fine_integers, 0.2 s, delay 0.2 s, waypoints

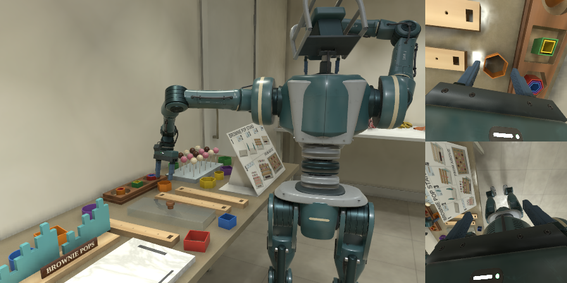R 288 2 501, 0 0 -100, 0 -100 0, 110. L 106 664 66, -19 7 -98, 34 94 0, 68. Base. Camera -1171 66 527, 94 27 -21, 27 -96 -2
28833,222,50120,-31410,5,-6,11000,10565,66382,6596,-5044,-28966,-556,6815,0,0,0

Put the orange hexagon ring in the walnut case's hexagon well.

28841,231,50076,-31409,7,-7,11000,10717,66336,6034,-5048,-28981,-552,6815,18,31,2
